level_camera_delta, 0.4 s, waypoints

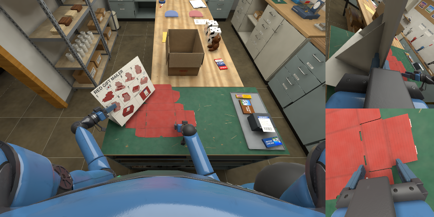R 140 831 370, -1 86 52, 100 2 -1, 91. L -315 676 442, 59 23 78, 76 -49 -43, 7. Base. Head 0 58. Camera 849, 0 85 53, 100 0 0

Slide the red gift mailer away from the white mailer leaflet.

R571507470494500498497 L501499501501500499493 B500500500
